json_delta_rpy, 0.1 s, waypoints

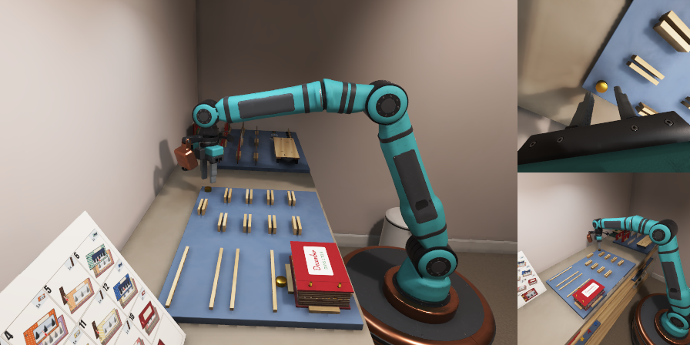R -82 -801 71, 2 1 -100, 76 65 2, 38. Base. Camera 969 -741 532, -92 10 -38, 9 99 5

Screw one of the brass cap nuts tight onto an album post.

{"arm": {"position": {"x": -3.0, "y": -2.6, "z": -5.0}, "rotation": {"roll": -0.4, "pitch": 1.0, "yaw": 0.4}}, "base": {"forward": 0.0, "left": -0.4, "turn_left": 0.0}}
